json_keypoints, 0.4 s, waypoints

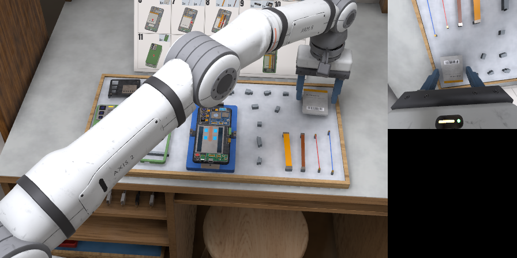R 684 -424 48, 0 1 -100, -4 100 1, 66. Base. Camera -281 -346 912, 68 14 -72, 19 -98 -1
{"arm": {"points": [684.7, -424.4, 168.1, 686.0, -466.9, 47.9, 682.4, -380.7, 48.3]}, "base": [0.0, 0.0, 0.000]}

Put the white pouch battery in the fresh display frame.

{"arm": {"points": [684.9, -423.9, 156.4, 686.5, -466.7, 36.3, 682.9, -380.5, 36.5]}}
